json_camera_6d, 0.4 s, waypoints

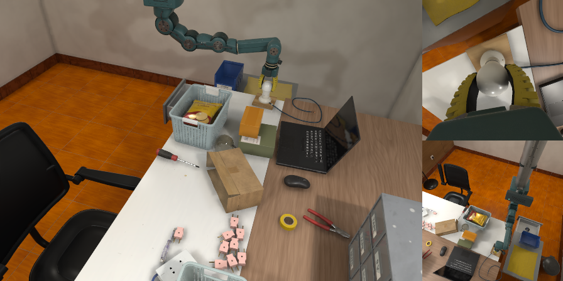R 312 -292 1735, -4 75 66, 90 32 -31, 53. Base. Camera 1439, 4 -75 -66
{"arm": {"position": [0.312, -0.292, 1.735], "rotation": [0.444, -0.575, 0.687, 0.895, 0.318, -0.312], "gripper": 0.053}, "base": [0.000, 0.000, 0.000]}

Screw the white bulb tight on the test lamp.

{"arm": {"position": [0.310, -0.289, 1.738], "rotation": [0.881, -0.283, 0.379, 0.471, 0.595, -0.651], "gripper": 0.045}, "base": [0.000, 0.000, 0.000]}
